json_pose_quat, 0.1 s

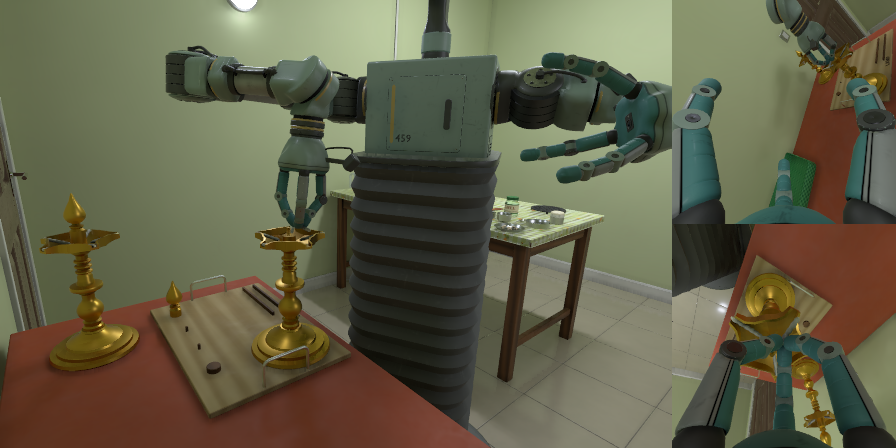R 383 -155 287, 10 -6 -99, 87 -48 12, 1, tips 0 -10 145, 7 4 145, -6 4 145. L 411 225 452, 25 -96 -10, -88 -18 -43, 142, tips 0 82 147, 71 -41 147, -71 -41 147. Base. Camera 974 185 459, -88 -40 -25, -41 91 1
{"right": {"position": [0.383, -0.155, 0.287], "rotation": [0.054, 0.860, 0.507, 0.029], "gripper": 0.001, "thumb": [0.000, -0.010, 0.145], "index": [0.007, 0.004, 0.145], "middle": [-0.006, 0.004, 0.145]}, "left": {"position": [0.411, 0.225, 0.452], "rotation": [0.282, 0.471, -0.574, 0.607], "gripper": 0.142, "thumb": [0.000, 0.082, 0.147], "index": [0.071, -0.041, 0.147], "middle": [-0.071, -0.041, 0.147]}, "base": [0.000, 0.000, 0.000]}

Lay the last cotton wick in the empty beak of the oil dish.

{"right": {"position": [0.385, -0.156, 0.272], "rotation": [0.050, 0.864, 0.500, 0.032], "gripper": 0.000, "thumb": [0.000, -0.008, 0.144], "index": [0.003, 0.002, 0.143], "middle": [-0.003, 0.002, 0.143]}, "left": {"rotation": [0.281, 0.471, -0.575, 0.607]}}
